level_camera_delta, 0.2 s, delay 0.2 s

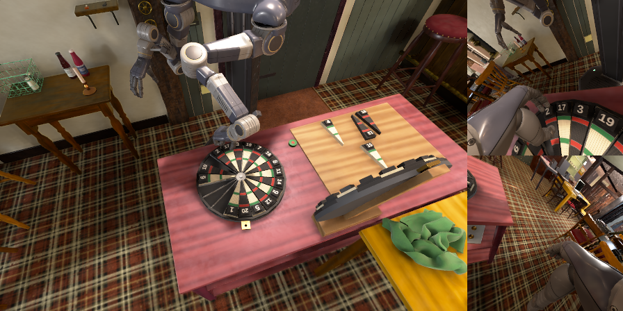R -423 703 897, 0 100 0, -50 0 -87, 96, tips 15 -12 123, 21 106 124, 4 106 125, -13 107 122, -28 104 102. L -50 787 612, 0 100 0, 77 0 -64, 36, tips 15 -21 124, 24 -73 125, 7 -72 125, -10 -40 65, -22 -40 58. Base. Camera 887, -2 82 58, 100 3 0

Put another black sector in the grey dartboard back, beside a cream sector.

R501500500500500500500 L607497477500459500499t500500500i500500500m500500500r500500502l500500500 B500500500
